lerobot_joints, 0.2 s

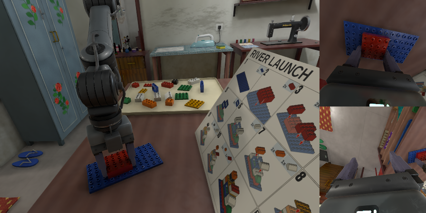R joints -22 4 -15 119 -15 -97 31, 281 -146 212, 0 0 -100, 0 100 0, 94. L joints 11 -2 -11 55 -1 -67 16, 447 163 27, -1 0 -100, -8 100 0, 62. Torso joints 662. Base. Camera 809 172 351, -85 28 -45, 35 93 -9
{"right_j1.pos": -22.3, "right_j2.pos": 4.4, "right_j3.pos": -15.3, "right_j4.pos": 119.2, "right_j5.pos": -15.5, "right_j6.pos": -96.9, "right_j7.pos": 31.2, "right_grip.pos": 100, "left_j1.pos": 11.2, "left_j2.pos": -2.2, "left_j3.pos": -11.1, "left_j4.pos": 54.9, "left_j5.pos": -0.9, "left_j6.pos": -66.6, "left_j7.pos": 16.5, "left_grip.pos": 66, "t1.pos": 662.2, "forward.pos": 0.0, "left.pos": 0.0, "turn_left.pos": 0.0}

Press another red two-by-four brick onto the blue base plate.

{"right_j1.pos": -22.3, "right_j2.pos": 4.3, "right_j3.pos": -15.2, "right_j4.pos": 119.5, "right_j5.pos": -15.5, "right_j6.pos": -97.1, "right_j7.pos": 31.1, "right_grip.pos": 100, "left_j1.pos": 11.3, "left_j2.pos": -2.0, "left_j3.pos": -11.8, "left_j4.pos": 55.0, "left_j5.pos": -0.3, "left_j6.pos": -66.7, "left_j7.pos": 16.6, "left_grip.pos": 77, "t1.pos": 661.4, "forward.pos": 0.1, "left.pos": 0.0, "turn_left.pos": 0.0}
